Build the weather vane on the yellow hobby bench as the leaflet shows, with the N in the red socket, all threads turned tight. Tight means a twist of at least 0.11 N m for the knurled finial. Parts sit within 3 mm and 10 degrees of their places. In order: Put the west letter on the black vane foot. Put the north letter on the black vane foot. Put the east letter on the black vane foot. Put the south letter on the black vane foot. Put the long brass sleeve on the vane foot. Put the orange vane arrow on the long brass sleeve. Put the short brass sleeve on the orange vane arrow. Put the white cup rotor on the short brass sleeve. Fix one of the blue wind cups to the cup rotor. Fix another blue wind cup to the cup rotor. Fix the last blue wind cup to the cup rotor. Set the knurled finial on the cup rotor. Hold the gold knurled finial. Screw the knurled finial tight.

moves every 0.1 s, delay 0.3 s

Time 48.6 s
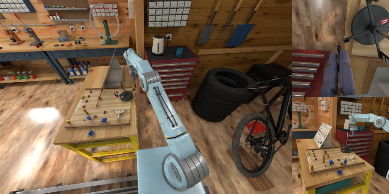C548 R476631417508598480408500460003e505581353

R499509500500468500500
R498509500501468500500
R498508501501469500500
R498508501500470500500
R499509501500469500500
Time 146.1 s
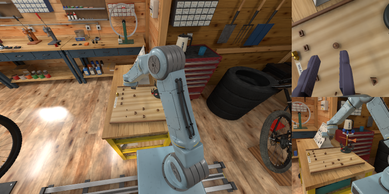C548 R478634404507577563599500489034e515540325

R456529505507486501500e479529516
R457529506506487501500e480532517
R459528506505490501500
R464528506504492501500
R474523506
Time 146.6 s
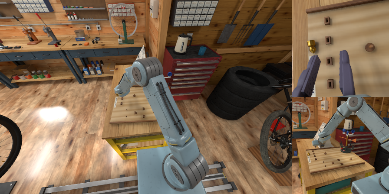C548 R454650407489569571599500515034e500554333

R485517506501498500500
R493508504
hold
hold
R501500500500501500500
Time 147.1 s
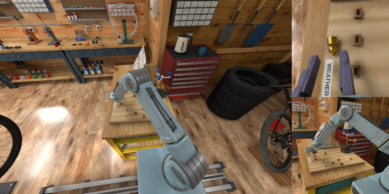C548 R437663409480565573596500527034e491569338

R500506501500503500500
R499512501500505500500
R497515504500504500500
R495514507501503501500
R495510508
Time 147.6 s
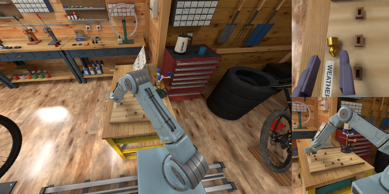C548 R437665410481565574597500525034e489570339

R495507506500500500500
hold
R499501501
hold
R500500500500500500466
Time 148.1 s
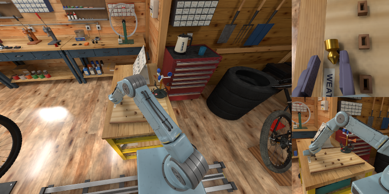C548 R434671413484564575598500521034e486578340

hold
hold
hold
hold
hold
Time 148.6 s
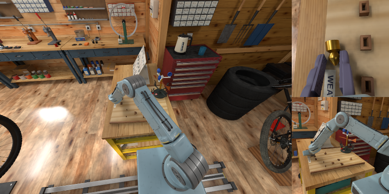C548 R434671413484565575598500521019e486578340

hold
hold
R503488502
R508476504
R519467508
R529465511
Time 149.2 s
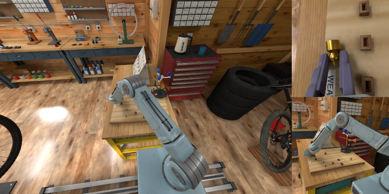C548 R434671413484565575598500521018e486578340

R537464513
R540466511499501500500e532470498
R542469509498504499500e529472495
R542471507496508499500e523474492
R533478504493512499500e518482495
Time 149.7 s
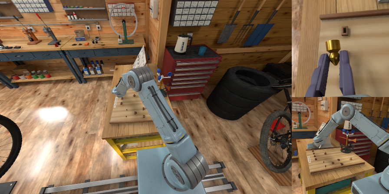C548 R446655418484564575598500521018e496564339

R524486503491514499500e517493502
R519491501491515500500e516498505
R521489500489518500500e514500506
R523488499486523501500e512502507
R523489499484526503500
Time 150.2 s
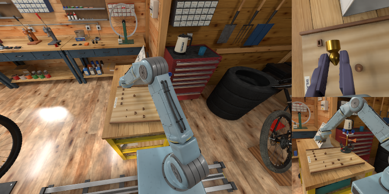C548 R465642421497572570600500505018e509553337

R524488498483527505500
R523487497484527507500
R523487497486528508500
R522488497487527509500
R522488497487527511500
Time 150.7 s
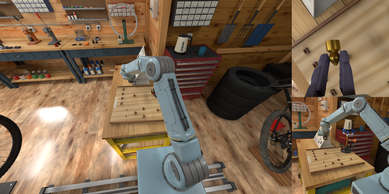C548 R478635421518588545593500463018e516555341

R522488497488527512500
R522487497489527513500
R521487497491527514500
R521487498493528515500
R520487498495527516500
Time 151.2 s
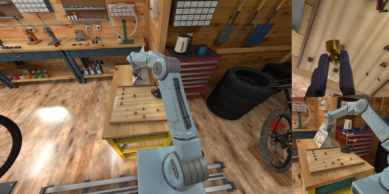C548 R490629419514598512562501422018e523557345

R520487498496527516500
R521487498497527516500
R520487499499527517500
R520487499501527517500
R521486499503527517500
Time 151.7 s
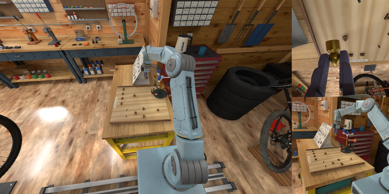C548 R501622417487599499515500401018e538553344

R521486500505527516500
R522487500507527515500
R523488500508527515500
R524487499509527514500
R529487498510526512500
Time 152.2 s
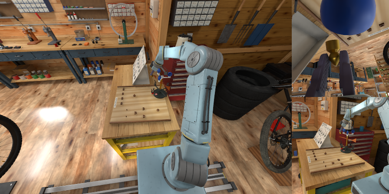C548 R512614417460590516464500407018e555543334

R534487496510523510500
R534492496508517507500
R525502498505509504500
R513507500502503502500
hold
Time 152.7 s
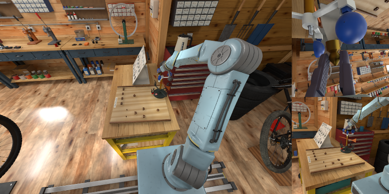C548 R527607416456574551424500435018e566533318

hold
hold
R500500500
R500500501
R498501503
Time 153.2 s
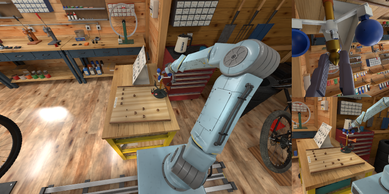C548 R534608416458569558419500442018e572534316

R497502504
R497502504
R497502504500500499500
R498502503
R499502501
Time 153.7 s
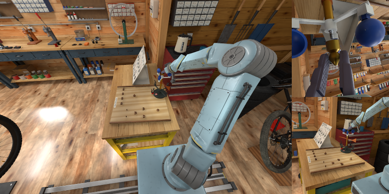C548 R533609417458569558419500441018e572534317

R501503500
R500504500
R500505500
R500505500
R500506500
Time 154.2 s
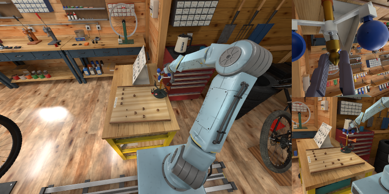C548 R533610418458570558419500441018e571535318

hold
R500500500
hold
hold
hold
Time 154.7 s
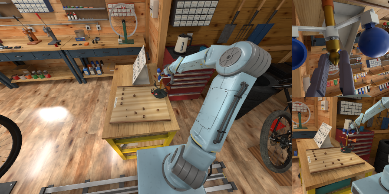C548 R533612418458570558419500442018e572536319

hold
hold
hold
hold
hold
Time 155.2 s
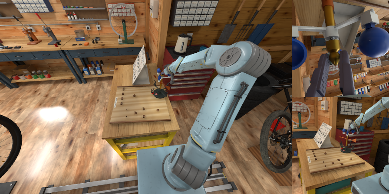C548 R533612418458570558419500442018e572536319

hold
hold
R500500500500500500511
hold
hold
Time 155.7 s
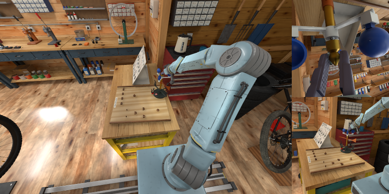C548 R533612418458570558419500441018e572536319

R500500500
hold
R499500499
R497500498
R497501499496500497500
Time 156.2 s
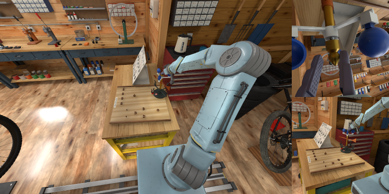C548 R533612418458570558419500441029e572536319

R499501500491500494500
R498501501486500490500
R500502501482500487500e462500513
R501503501478501484500
R503506500476501482500
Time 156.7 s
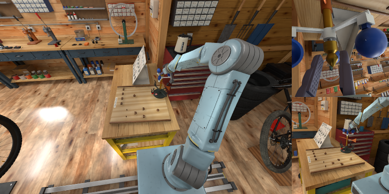C548 R532613417462577551419500441029e566534320

R500507500477500482500
R500509500479500484500
R501508500483500488500
R500505500488499492500
R501503498494485495500
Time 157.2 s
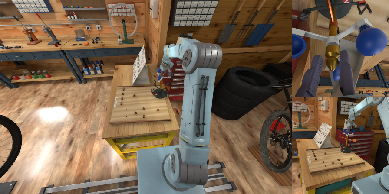C548 R532616417489598515419500442029e547539330

R503502496498464497500
R506500496499452499500
R506500497500450500500
R506500499500450500500
R506500499500449500500
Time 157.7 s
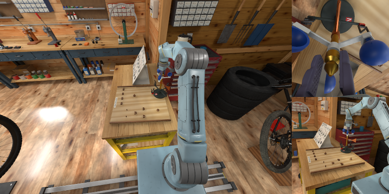C548 R533618416501600500444500417029e543546338

R506500501500449500500
R506500502500450500500
R504500502500464500500
R501500501500484500500
R500500500
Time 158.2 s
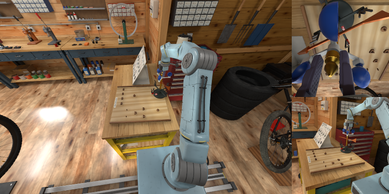C548 R536618416500600500535500406029e550546338

hold
hold
R499501500
R497502500500500500471
hold
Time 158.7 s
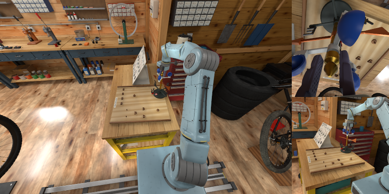C548 R537618416500600500556500417029e553547338

hold
hold
hold
hold
R500500498499501500500
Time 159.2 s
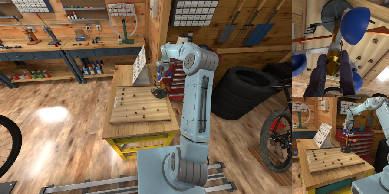C548 R536618417500600500556500417020e553547338

R499500498499516500500
R497500498500538500500
R496500498500550500500
R495500499500553501500
R495500500500554501500
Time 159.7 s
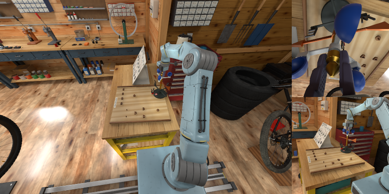C548 R536618417500600500541500409019e552547338

R495500500500554500500
R496500501500554500500
R496500502500554500500
R497500503500556500500
R498500504500556500500
